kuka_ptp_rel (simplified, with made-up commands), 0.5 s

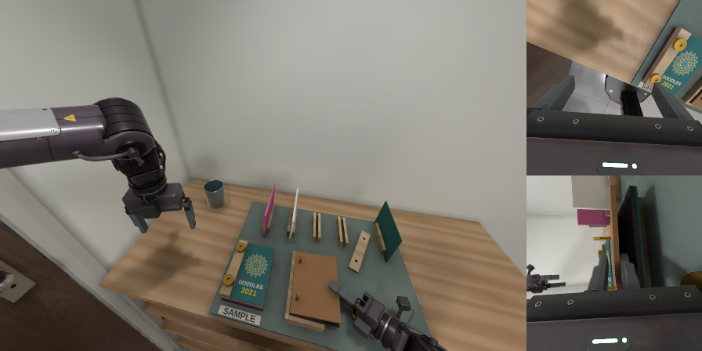R joints 40 84 -121 119 54 15 -46, 360 -235 76, 80 57 -20, -9 -22 -97, 16. L joints 133 37 -126 104 -74 30 151, 481 198 264, 0 0 -100, 0 -100 0, 110. Torso joints 831. Base. Camera 141 -11 659, 80 -9 -60, -11 -99 0

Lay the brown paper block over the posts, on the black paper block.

R: PTP_REL {A1 6.79, A2 9.43, A3 7.15, A4 6.18, A5 -22.29, A6 -11.72, A7 -6.75}
L: PTP_REL {A1 -0.04, A2 -0.05, A3 -0.01, A4 -0.09, A5 0.01, A6 0.02, A7 -0.04}
